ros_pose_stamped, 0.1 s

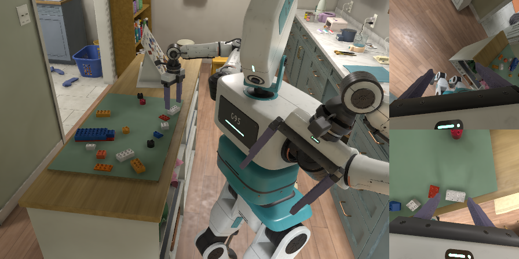R 91 -593 63, 1 1 -100, -87 -50 -1, 81. L 250 285 322, 35 -25 -90, 40 -83 39, 128. Base. Camera 637 645 770, -40 -74 -53, -89 45 4
right_pose: {position: {x: 0.0907, y: -0.5932, z: 0.0631}, orientation: {x: -0.866, y: 0.499, z: -0.001, w: 0.004}}
right_gripper: {position: 0.0813}
left_pose: {position: {x: 0.2499, y: 0.2849, z: 0.3218}, orientation: {x: 0.946, y: 0.238, z: 0.142, w: 0.170}}
left_gripper: {position: 0.1280}
base: {forward: 0.0000, left: 0.0000, turn_left: 0.000}

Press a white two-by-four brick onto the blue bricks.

right_pose: {position: {x: 0.0872, y: -0.5946, z: 0.0605}, orientation: {x: -0.865, y: 0.501, z: 0.000, w: 0.004}}
left_pose: {position: {x: 0.2499, y: 0.2848, z: 0.3217}, orientation: {x: 0.946, y: 0.238, z: 0.142, w: 0.170}}
